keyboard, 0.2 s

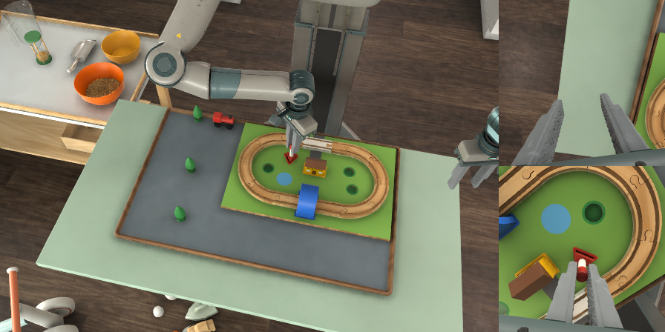R 124 1121 803, 0 100 0, -54 0 84, 15. L 560 1035 623, 0 100 0, -100 0 -8, 52. Base. Camera 1203, 0 84 55, 100 1 0

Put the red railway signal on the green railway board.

R> a1 f1 x5
